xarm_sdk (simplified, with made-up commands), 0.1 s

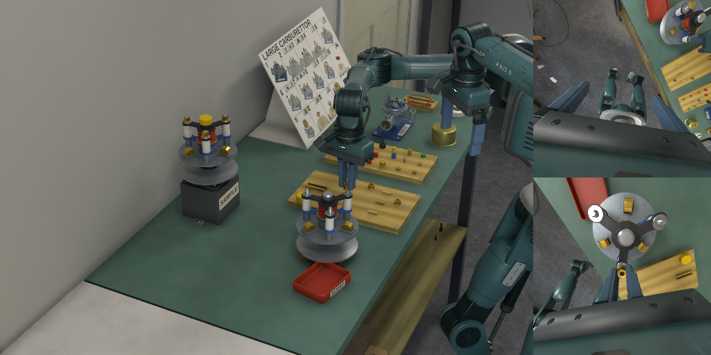R 490 -128 181, 0 1 -100, 54 -84 -1, 14. L 339 93 393, 0 0 -100, 0 -100 0, 110. Base. Camera 1136 1393 1198, -24 -82 -52, -96 29 -2
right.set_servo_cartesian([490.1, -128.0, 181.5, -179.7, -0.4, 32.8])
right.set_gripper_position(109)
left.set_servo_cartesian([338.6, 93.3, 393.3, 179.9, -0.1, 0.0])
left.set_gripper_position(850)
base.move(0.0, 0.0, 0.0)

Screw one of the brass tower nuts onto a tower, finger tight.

right.set_servo_cartesian([490.2, -128.0, 169.5, -179.6, -0.2, 32.8])
right.set_gripper_position(66)
left.set_servo_cartesian([339.9, 93.1, 392.6, 179.9, 0.0, 0.0])
base.move(-0.1, 0.0, 0.0)
